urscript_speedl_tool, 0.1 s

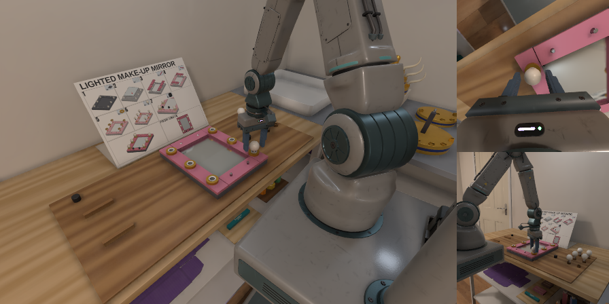R 87 462 671, -1 100 0, -91 0 -42, 52. Base. Camera 534, 0 59 81, 100 0 0

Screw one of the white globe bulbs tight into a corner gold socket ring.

speedl(in_tool([0.005, 0.005, 0.001, -0.05, 0.03, -2.02]), a=5)
rq_move(133)
set_base([0.000, 0.000, 0.00])
